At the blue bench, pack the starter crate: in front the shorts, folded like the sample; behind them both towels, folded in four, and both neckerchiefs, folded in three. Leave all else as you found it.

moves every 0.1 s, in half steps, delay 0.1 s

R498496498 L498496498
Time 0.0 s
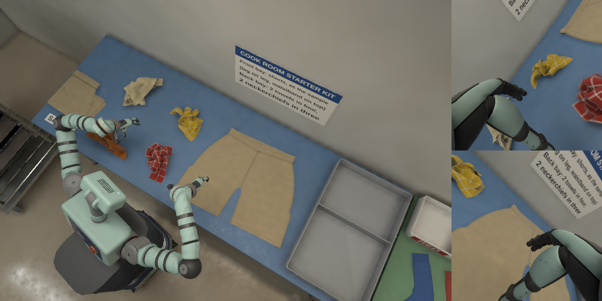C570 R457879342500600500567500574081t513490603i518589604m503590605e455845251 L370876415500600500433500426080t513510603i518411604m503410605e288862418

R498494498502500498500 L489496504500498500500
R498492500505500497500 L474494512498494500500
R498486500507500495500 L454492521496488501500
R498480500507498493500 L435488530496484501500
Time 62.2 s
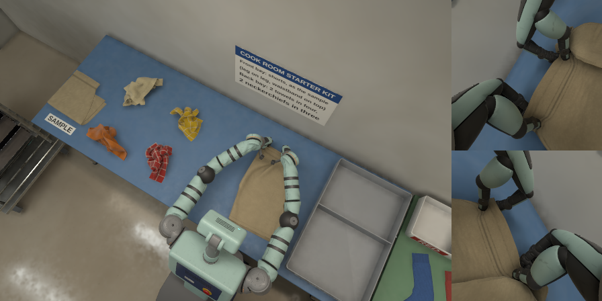C570 R568924398500600497514503599001t513524604i518538604m504538605e563887302 L544924410497600498419496441000t513476604i517463603m504465603e464892360

R499506494 L494504497
hold
R501504494
L496504497
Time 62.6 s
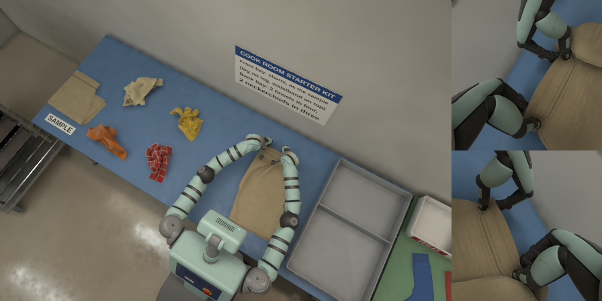C570 R567924397500600497514503599001t513524604i518538604m504538605e564887302 L544924410497600498419496441000t513475604i517463604m504465603e464892361

R501506494
hold
hold
R499496494 L496494497
R499484492 L495482495
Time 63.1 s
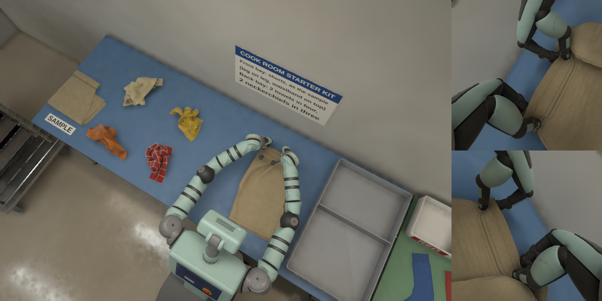C570 R567924397499600497514503599001t513524604i518538604m504538605e564888302 L544924410497600498419496441000t513475604i517463604m504465603e464892361

R498468488502500500500t504535483 L493468491502500498500
R495454483 L490454486t504466483
R491450480502500500500i496478486 L488450484500500498500
R491452480502500498500 L489452482500500498500
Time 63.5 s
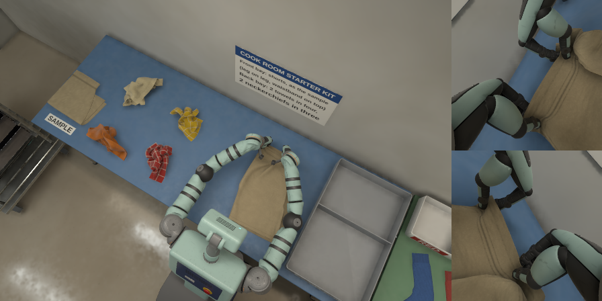C570 R567918396499600497514503599000t513525604i518538604m504538605e567886300 L543918409498600499419497441000t513475604i517463604m504466603e461891362

R493456481 L491456482500500498500e491484507
R493458481502500500500 L491458482500500498500e491484507
R491460480 L489460482502500498500e491488505
R489458478502500500500 L489458480
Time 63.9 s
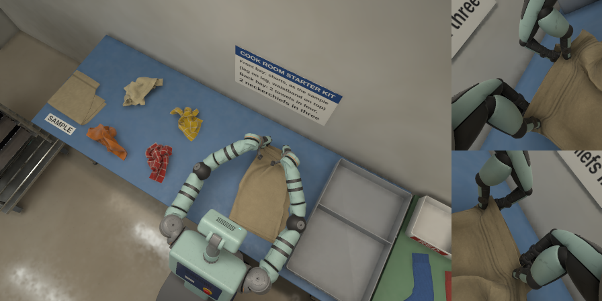C570 R566909392500600499514501599000t514525604i518538604m504537605e571883298 L542909405499600499419499441000t513475604i517463604m504466603e458888364

R488462476502498500500e512484490 L485462477500500498500
R490464476502498500500 L485464477
R488464476502500500500 L486466475500500498500
R486464472502500500500 L486464474
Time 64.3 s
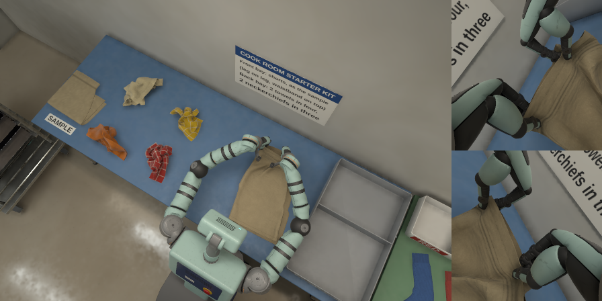C570 R563899387500600501513499599000t514525604i518538604m504537605e576878294 L539899400501600501420501441000t513475604i517463604m504467603e454885366

R485464469502500500500 L484466471500502498500
R485466467502500500500 L483466469
R483468467502500500500 L481468467502500498500
R483468467502500500500 L481468465
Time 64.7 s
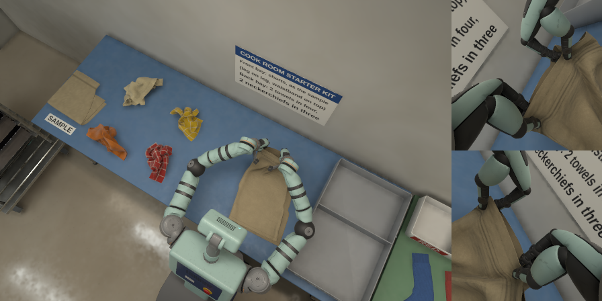C570 R560893382500600503513497599000t514525604i518538604m504537605e579876291 L536893395502600501419503441000t513475604i517463604m504467603e452884367

R483468465502500500500 L481468465500500498500
R483470465 L481470465
R485476469 L483478469
R487484478500500500500 L487484478500500500500
